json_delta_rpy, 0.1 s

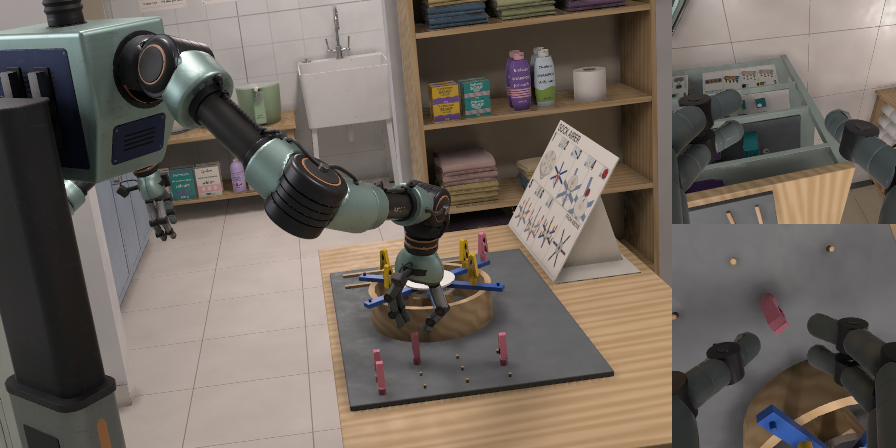R 344 -455 96, 1 20 -98, -12 97 20, 31, tips 0 -24 145, 12 23 147, -12 23 146. L 417 277 175, 25 0 -97, 79 58 20, 54, tips 0 36 145, 12 -35 147, -12 -35 146. Base. Camera -915 -1379 789, 72 62 -30, 62 -78 -12

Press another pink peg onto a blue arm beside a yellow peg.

{"right": {"position": {"x": 0.6, "y": -0.1, "z": -8.1}, "grip": 0.17}}
